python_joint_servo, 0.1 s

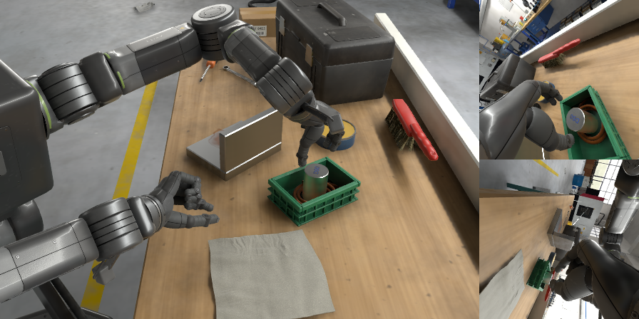R joints 106 4 -100 94 -38 18 58, 398 266 921, 41 78 -47, -88 47 0, 6, tips 15 32 124, 15 62 126, 6 44 74, -10 40 66, -21 39 60. L joints 137 72 -121 102 64 -111 101, 439 527 937, -12 7 -99, -10 -99 -6, 65, tips 15 -7 124, 24 -87 125, 6 -86 125, -10 -40 66, -21 -39 60. Torso joints 177. Camera 886 -175 1503, -56 59 -58, 73 68 0
right.servo_j([1.851, 0.075, -1.750, 1.645, -0.669, 0.307, 1.010])
right.gripper.move(0.006)
right.move_thumb(0.015, 0.032, 0.124)
right.move_index(0.015, 0.062, 0.126)
right.move_middle(0.006, 0.044, 0.074)
right.move_ring(-0.010, 0.040, 0.066)
right.move_little(-0.021, 0.039, 0.060)
left.servo_j([2.395, 1.261, -2.110, 1.788, 1.118, -1.945, 1.764])
left.gripper.move(0.065)
left.move_thumb(0.015, -0.007, 0.124)
left.move_index(0.024, -0.087, 0.125)
left.move_middle(0.006, -0.086, 0.125)
left.move_ring(-0.010, -0.040, 0.066)
left.move_little(-0.021, -0.039, 0.060)
torso.move(0.177)

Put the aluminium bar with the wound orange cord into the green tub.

right.servo_j([1.852, 0.074, -1.750, 1.645, -0.669, 0.306, 1.011])
left.servo_j([2.464, 1.326, -2.075, 1.791, 1.087, -1.974, 1.636])
left.move_thumb(0.016, -0.006, 0.124)
left.move_index(0.024, -0.086, 0.125)
left.move_middle(0.006, -0.087, 0.125)
left.move_ring(-0.010, -0.040, 0.065)
